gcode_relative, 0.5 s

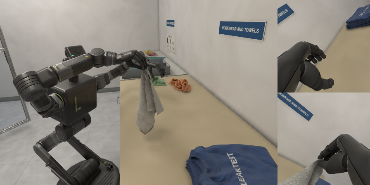R 566 4 1233, 62 35 -70, 61 35 71, 0, tips 14 39 124, 21 52 126, 3 53 126, -12 47 122, -28 49 109. L 472 403 1052, 42 -8 -91, -89 16 -42, 57, tips 15 -10 125, 21 -83 126, 4 -83 126, -12 -83 122, -27 -85 109. Base. Camera 974 -780 1458, -46 81 -37, 88 47 -6

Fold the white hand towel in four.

T1 G91 G1 X0.0 Y-0.6 Z-1.0 A0.0 B0.0 C0.0 S0.3
T2 G91 G1 X-0.2 Y-1.2 Z-0.3 A0.0 B0.0 C0.0 S57.5
